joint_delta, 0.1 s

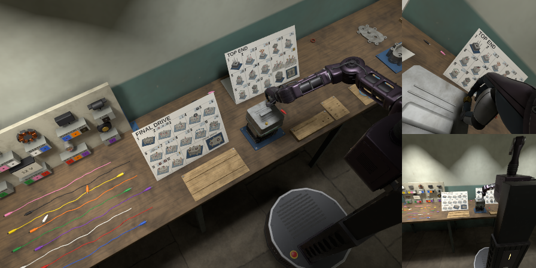R joints 80 7 -105 84 44 -77 101, 548 57 193, 0 0 -100, 98 -20 0, 7, tips 14 26 90, 15 53 92, 6 36 59, -9 34 51, -18 33 46. Torso joints 799. Base. Camera -43 695 1407, 44 -19 -88, -49 -87 -5

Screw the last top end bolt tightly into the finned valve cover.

R520505482510515523493501t500499501i500500500m500500502r500500502l500500501 B500500500
